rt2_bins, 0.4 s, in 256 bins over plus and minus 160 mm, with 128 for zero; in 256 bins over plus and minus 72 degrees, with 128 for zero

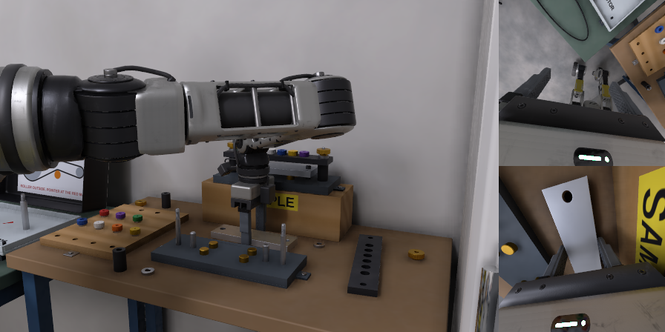R 389 -459 -1, 1 -1 -100, 78 -62 1, 56. L 367 167 244, 0 0 -100, 0 -100 0, 110. Base. Camera -522 -287 347, 96 -17 -21, -18 -98 0

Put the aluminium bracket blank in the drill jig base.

0 126 130 133 128 128 128 149 128 128 128 128 128 128 0 128 128 128
